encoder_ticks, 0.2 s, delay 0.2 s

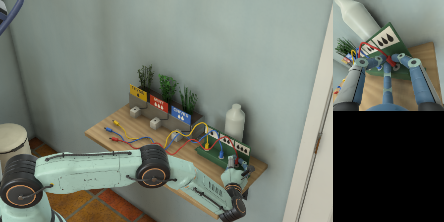R joints 22 77 55 103 78 19, 728 -47 62, 63 77 -5, 27 -28 -92, 12, tips 0 -14 146, 14 9 148, -10 2 144. Torso joints 292. Base. Camera -115 -1028 1290, 38 69 -62, 87 -49 0
2293,2923,2669,3220,2930,2264,12,0,-14,146,14,9,148,-10,2,144,292,0,0,2048

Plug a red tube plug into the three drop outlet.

2292,2938,2653,3219,2929,2266,0,0,-4,142,-2,-1,139,-2,1,140,292,0,0,2048
